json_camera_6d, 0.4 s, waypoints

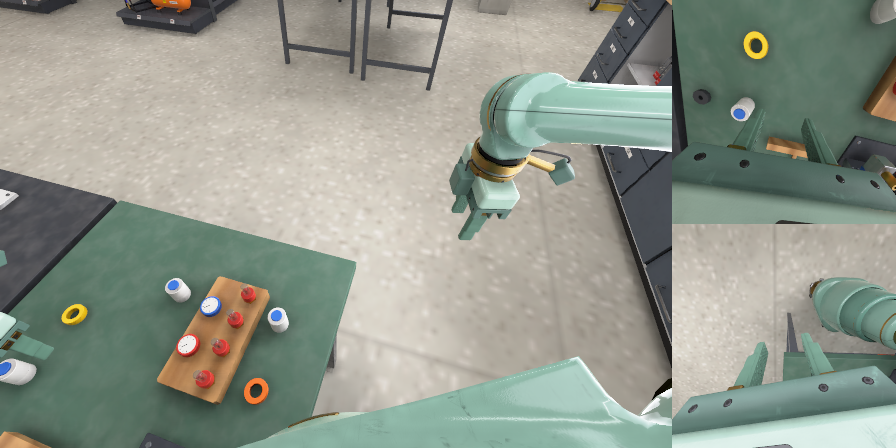R 217 -7 521, -1 60 80, -3 80 -60, 48. L -502 199 493, 0 62 79, 97 20 -15, 52. Base. Camera 630, 0 -61 -79
{"right": {"position": [0.217, -0.007, 0.521], "rotation": [0.999, 0.031, -0.016, -0.035, 0.798, -0.602], "gripper": 0.048}, "left": {"position": [-0.502, 0.199, 0.493], "rotation": [0.246, -0.764, 0.597, 0.969, 0.195, -0.150], "gripper": 0.052}, "base": [0.000, 0.000, 0.000]}

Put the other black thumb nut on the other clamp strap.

{"right": {"position": [0.218, -0.007, 0.521], "rotation": [0.999, 0.031, -0.016, -0.035, 0.798, -0.602], "gripper": 0.048}, "left": {"position": [-0.575, 0.205, 0.504], "rotation": [-0.039, -0.790, 0.612, 0.999, -0.028, 0.027], "gripper": 0.052}, "base": [0.000, 0.000, 0.000]}
